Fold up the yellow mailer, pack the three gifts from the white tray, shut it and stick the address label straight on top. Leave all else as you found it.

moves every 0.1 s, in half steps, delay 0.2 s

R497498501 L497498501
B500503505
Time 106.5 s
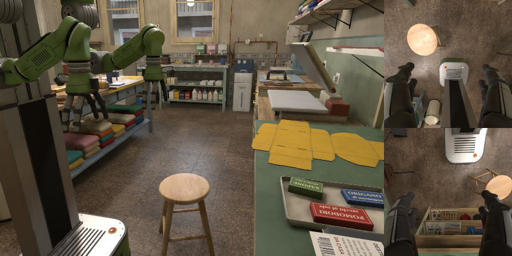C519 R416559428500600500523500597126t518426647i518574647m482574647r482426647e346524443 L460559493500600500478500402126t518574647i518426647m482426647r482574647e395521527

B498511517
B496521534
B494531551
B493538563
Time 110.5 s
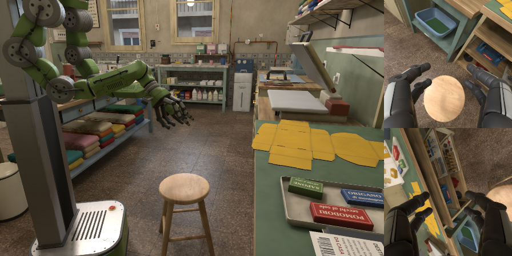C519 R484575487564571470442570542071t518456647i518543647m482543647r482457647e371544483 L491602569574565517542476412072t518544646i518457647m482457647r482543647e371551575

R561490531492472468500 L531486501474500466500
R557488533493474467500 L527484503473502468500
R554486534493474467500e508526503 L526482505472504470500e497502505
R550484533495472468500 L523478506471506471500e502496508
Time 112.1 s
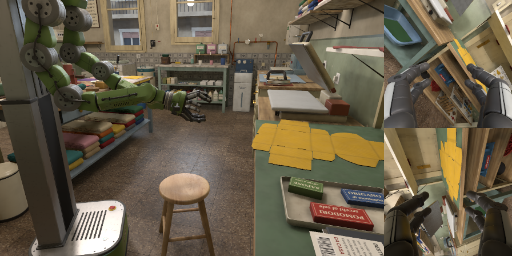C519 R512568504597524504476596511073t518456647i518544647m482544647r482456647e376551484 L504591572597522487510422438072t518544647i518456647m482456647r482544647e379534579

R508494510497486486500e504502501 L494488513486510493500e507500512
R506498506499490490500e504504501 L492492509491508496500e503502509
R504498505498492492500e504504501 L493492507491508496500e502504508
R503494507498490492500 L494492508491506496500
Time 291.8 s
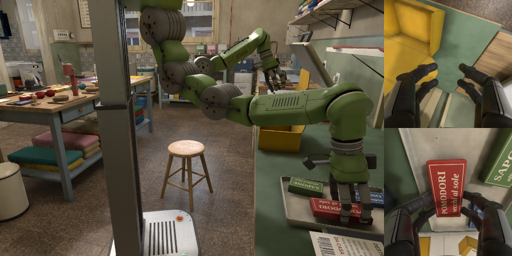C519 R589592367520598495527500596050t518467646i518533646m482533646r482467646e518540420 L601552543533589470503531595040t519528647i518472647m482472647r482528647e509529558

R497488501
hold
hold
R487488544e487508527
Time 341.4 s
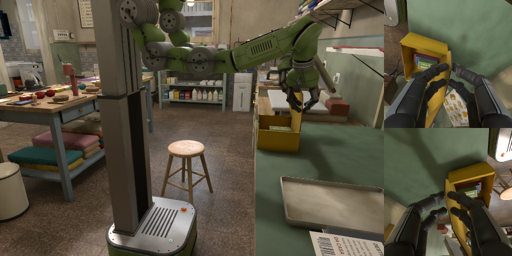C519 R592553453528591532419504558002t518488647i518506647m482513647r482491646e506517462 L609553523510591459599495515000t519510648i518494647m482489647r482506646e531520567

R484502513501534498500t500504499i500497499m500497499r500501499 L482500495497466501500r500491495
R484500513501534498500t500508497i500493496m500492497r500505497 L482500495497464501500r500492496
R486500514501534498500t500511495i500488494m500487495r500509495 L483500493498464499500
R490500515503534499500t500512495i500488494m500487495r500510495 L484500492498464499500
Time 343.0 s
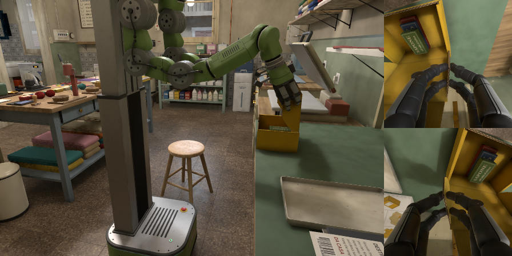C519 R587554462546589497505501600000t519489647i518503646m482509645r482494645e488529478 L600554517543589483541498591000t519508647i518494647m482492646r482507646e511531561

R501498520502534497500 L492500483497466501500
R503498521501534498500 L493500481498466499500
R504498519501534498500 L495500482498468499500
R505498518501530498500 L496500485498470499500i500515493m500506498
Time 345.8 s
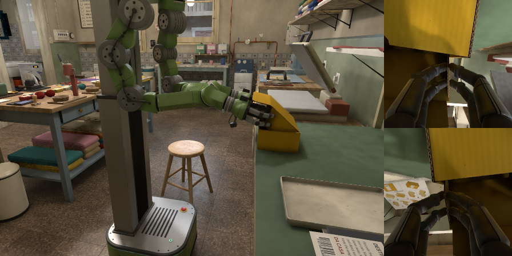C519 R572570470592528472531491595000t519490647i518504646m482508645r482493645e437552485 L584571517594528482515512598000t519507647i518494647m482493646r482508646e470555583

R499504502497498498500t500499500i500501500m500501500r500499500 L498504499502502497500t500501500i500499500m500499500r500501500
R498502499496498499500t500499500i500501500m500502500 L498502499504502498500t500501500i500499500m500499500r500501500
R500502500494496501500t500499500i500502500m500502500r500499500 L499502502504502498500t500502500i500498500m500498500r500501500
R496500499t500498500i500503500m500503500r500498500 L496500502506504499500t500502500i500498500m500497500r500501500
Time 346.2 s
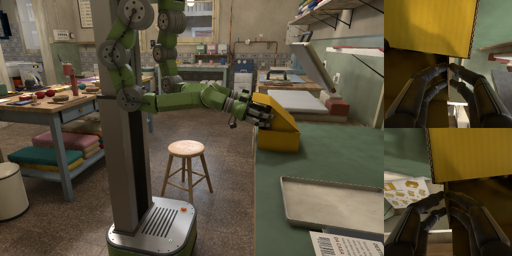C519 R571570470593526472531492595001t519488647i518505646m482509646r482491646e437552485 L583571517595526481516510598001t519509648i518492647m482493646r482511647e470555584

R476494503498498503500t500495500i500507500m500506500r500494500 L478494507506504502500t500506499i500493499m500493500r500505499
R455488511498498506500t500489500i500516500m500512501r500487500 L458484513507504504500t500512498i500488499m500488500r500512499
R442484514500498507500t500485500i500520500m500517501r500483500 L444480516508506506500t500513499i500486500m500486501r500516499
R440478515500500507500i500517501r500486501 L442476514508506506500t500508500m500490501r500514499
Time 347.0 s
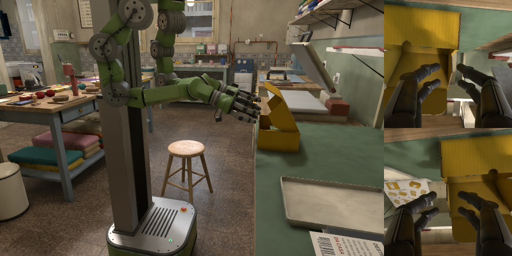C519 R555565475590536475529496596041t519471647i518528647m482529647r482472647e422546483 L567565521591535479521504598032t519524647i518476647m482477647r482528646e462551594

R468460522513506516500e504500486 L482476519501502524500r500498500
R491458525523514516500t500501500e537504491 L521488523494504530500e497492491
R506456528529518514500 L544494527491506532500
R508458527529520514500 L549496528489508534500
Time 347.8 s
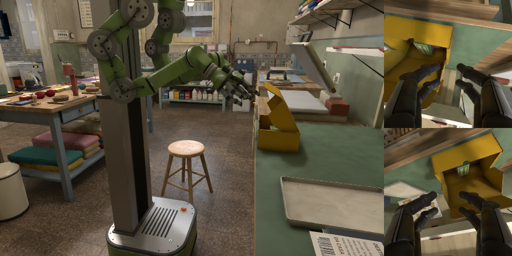C519 R549549484576561476547476585041t519471647i518529647m482529647r482471647e434543481 L572560530568566468524520595032t519524647i518476647m482477647r482524647e466546585

R504456527529518514500 L544494527489508534500
R504456527529518514500 L544496524489508534500
R505454525529518514500 L535508509491512532500
R508456524529520514500 L523520491491514532500
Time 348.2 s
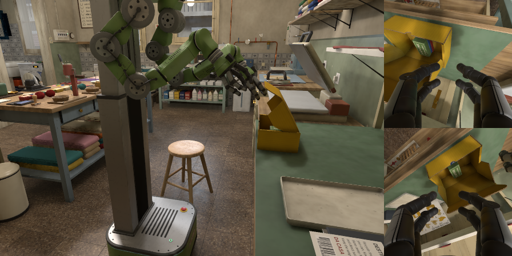C519 R549540490566572480560464572041t519471647i518529647m482529647r482471647e447538485 L581560535550577460524533591032t519524647i518476647m482477647r482524647e482542579

R526468519526524512500 L515528481491516532500
R544480513522526507500e576474519 L514530478491516532500
R555486511519528503500 L516530479491516532500
R560486511519530503500e576478519 L519530479491516532500e544486496
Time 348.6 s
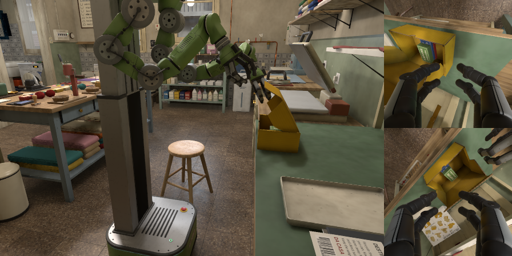C519 R553534494558580484572459556041t519471647i518529647m482529647r482471647e456532487 L585564533529582451525543587032t519524647i518476647m482477647r482524647e493539577

R558486510519530503500 L518530481491516532500
R558486510519530503500e574474515 L516532479492516533500
R557486512519530503500e569468512 L516530479491516532500e549482494
R557486509519528503500 L513528480490514529500m500499500
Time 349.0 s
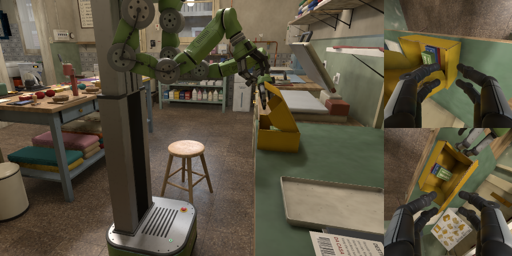C519 R565532496552584483583455533041t519471647i518529647m482529647r482471647e471527491 L588571528504583444523554581032t519524647i518476647m482477647r482524647e508534576

R557486509521528502500 L511516488494510520500
R557486509521530502500 Le529472496
R557486509522530503500
R555484508519530503500
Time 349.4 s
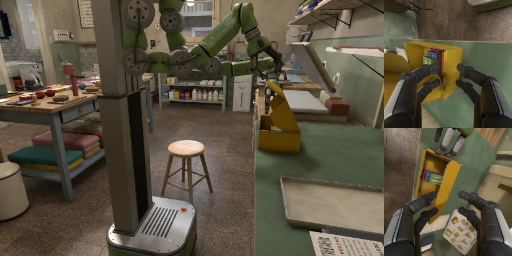C519 R578530498546588485589455509041t519471647i518529647m482529647r482471647e485519494 L590576525485579440520562576032t519524647i518476647m482477647r482524647e523528574

R555486508519528503500 L497498498
R554488509518526502500
R534492506513518499500 Lm500498500
hold
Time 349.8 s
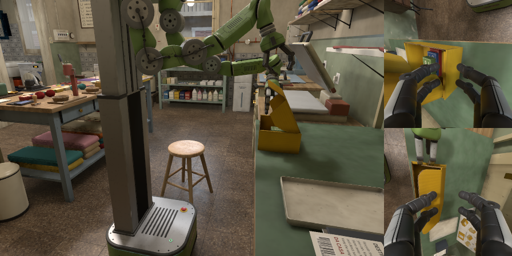C519 R591527500539591489589459481041t519471647i518529647m482529647r482471647e500507495 L590576525485579440520562576032t519524647i518476647m482477646r482524647e523527574

R497500498
hold
hold
hold
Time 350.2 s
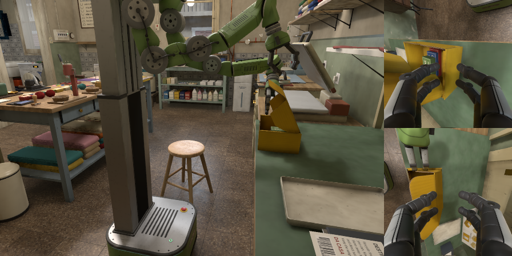C519 R593526500540591489588459477041t519471647i518529647m482529647r482471647e501506495 L590576525485579440520562576032t519524647i518476647m482476646r482524647e523528574

R499502497 L497500498
R501502496
Lm500499501
L497498498
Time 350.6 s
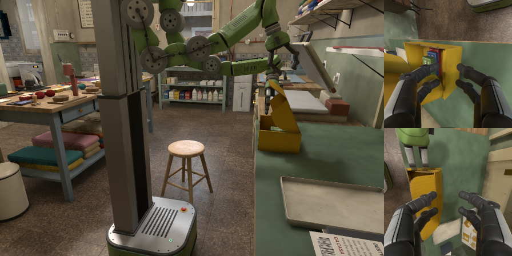C519 R593527500540591490588459477041t519471647i518529647m482529647r482471647e501506495 L590576525485579440520562576032t519524647i518476647m482476646r482524647e523528574

hold
hold
R491514499 L498508496497502501500
R487532498 L498518496494502501500
R483540496 L499524494493500503500
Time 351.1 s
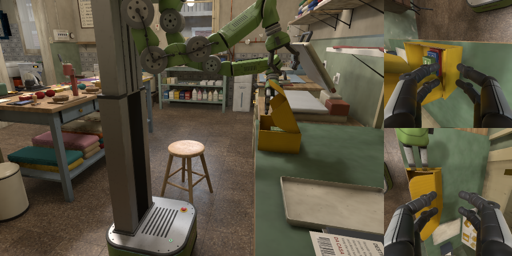C519 R593528500540591490588459477041t519471647i518529647m482529647r482471647e501507495 L590576525485578440520562576032t519524647i518476647m482476647r482524647e523528574

R486536496 L501524496493500503500
R491522496 L499524494492500502500
R491512499 L499522494493500500500m500500499
R481514504499502497500 L498514496
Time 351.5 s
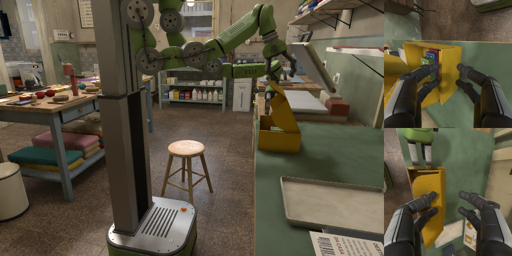C519 R591535499540591489588459477041t519471647i518529647m482529647r482471647e497512494 L590582524483574435519567572032t519524647i518476647m482476647r482524647e524529574

R467526507499502494500
R464528507499500494500 Lm500502500
R469526506 Li500503500m500503500
R473524504
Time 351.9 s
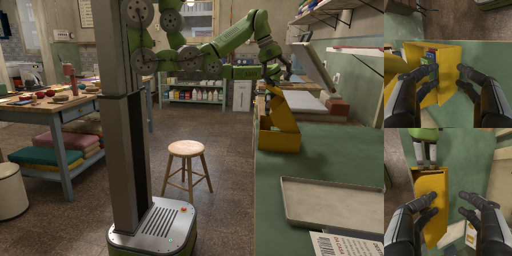C519 R586538501542590489587456477041t519471647i518529647m482529647r482472647e493515494 L590583524483573434519568570034t519524647i518474647m482474646r482524647e525530575

R474524502 Li500504500m500503500
R475528505500500500500t500498500
R475534505499500497500 Lm500504500
R475536505499500494500 Li500504499m500504499
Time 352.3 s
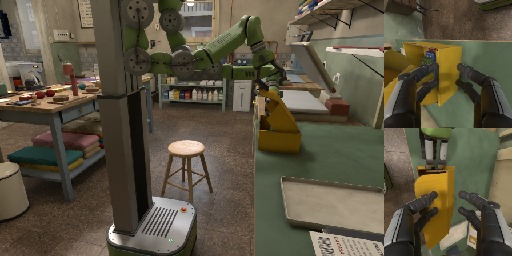C519 R581544502543590489587456477040t519473647i518529647m482529647r482471647e486521494 L591583524483573434519569570034t519524647i518474647m482475647r482524647e525529575

R473536504499500494500t499497500 Li500505499
R479536503497500493500 Lm500504499
R484536502497500493500
R489536502497500491500
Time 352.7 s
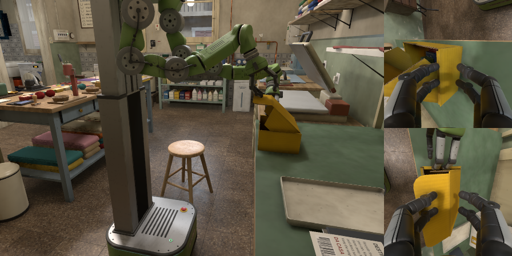C519 R576551503547588488585452477041t518472646i518529647m482529647r482471647e478527493 L590582523483573434519569570033t519524647i518476646m482476646r482524647e525529575

R490534501497500491500
R496536499497500491500
R502534497497500491500t501498501
R511530495t501499501 L498506499502500501500
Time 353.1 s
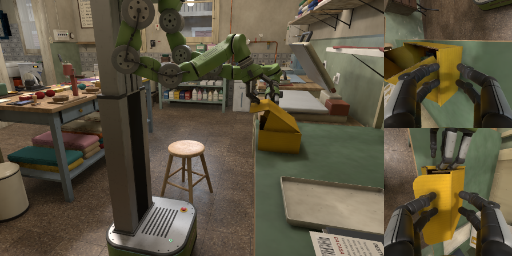C519 R574557504552584486582446478043t518470646i518529647m482529647r482471646e473532492 L590582523483573434519569570032t519524647i518476646m482476646r482524647e525529575

R520518492 Li500504500
R527510492t500503499i500496499m500496499r500504499
R529506493502500501500t500508498i500491498m500490498r500510498 Li500504500
R526510493504500505500t500511498i500487497m500487497r500513497
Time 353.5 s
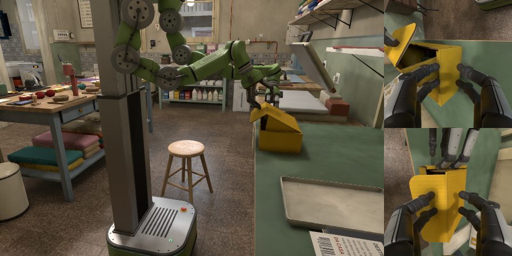C519 R577562503553583486581445479045t519468647i518528646m482528646r482471646e473533492 L591582523483573433519569570033t519524647i518476647m482476647r482524647e525529575

R522512493503502507500t500511498r500511498 Li500505499m500504500
R516510494t500508499i500497499m500497499r500504499
Rt500495502i500511503m500511503r500490503
R501500498t500493502m500512503
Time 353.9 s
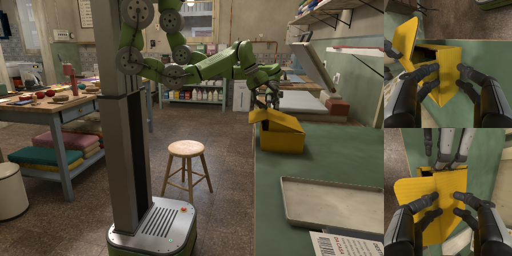C519 R581564502550586487583449478024t518477645i518517644m482517644r482483644e478532493 L591582523483573433519569570033t519524647i518475647m482476647r482524647e525529575

Rt500493502i500510502
R500500500500500500500t500495501 Li500506499
hold
hold
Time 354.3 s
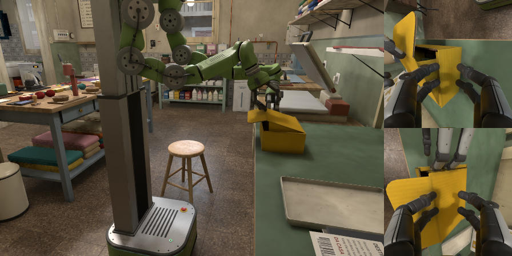C519 R581564502550586487583449478042t518470647i518528647m482528647r482472647e478532493 L591582523483573433519569570033t519524647i518476647m482476647r482524647e525529575

R493480500497498493500t500499500i500497500m500497500r500504500 L493510500
R486460500496496488500t500501500i500495500m500495500r500506500 L493512500i500506498m500503499
R482448502497496486500i500495500m500495500 L493512500
R483450501497496486500t500504499i500497499m500496499r500504499 L493512500
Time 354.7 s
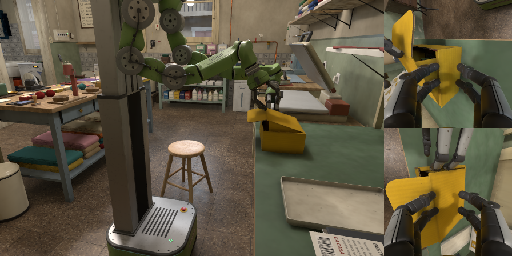C519 R581561502552584487582446479043t518469647i518528647m482527647r482473647e478532493 L591582523483573433519569570033t519524647i518475647m482476647r482524647e525529575

R484450502496494485500t500514496i500484495m500484495r500516494
R481454504497494483500t500506500i500498500m500499500r500501500
R460464507496498478500t500501501m500501501r500498501 Li500508499
R436476510494500469500t500498502m500507503r500492503 Lm500504500
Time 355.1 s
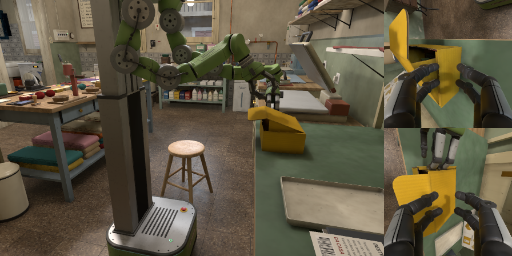C519 R577550503562577487575436484021t518479645i518516644m482516644r482485644e470533492 L591583523483572433519569570033t519524647i518475647m482476646r482524647e525529575

R420482512493500464500i500503501m500503501r500496501 Li500508498
R421486510493500464500t500501500m500502500 Li500509498
R447498508493500467500
R473512504494500469500
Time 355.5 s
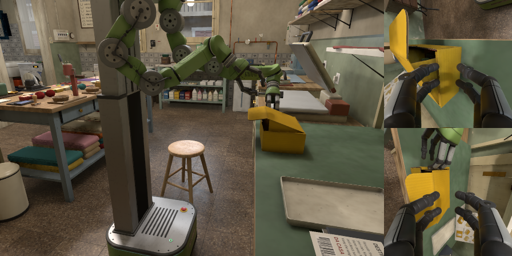C519 R563545505578560484559420487029t518477647i518522646m482522647r482478647e450539486 L591583523484572433519569570033t519524647i518475647m482476646r482524647e525529575

R489522502494500472500 Lm500504500
R492524502494500472500 Li500509498
R492524502494500472500
R492520502494500472500
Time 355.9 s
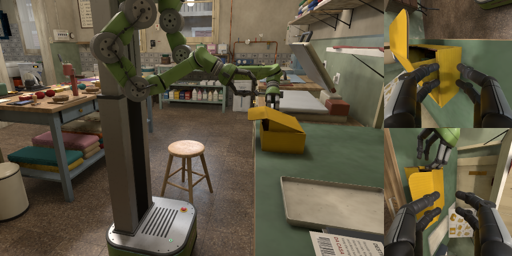C519 R560547506587545482544411491029t518477647i518522647m482523646r482478647e442542482 L591583523484572433519569570033t519524647i518475647m482476647r482524647e525529575

R494512501
R497506501497500493500
Li500510498
hold
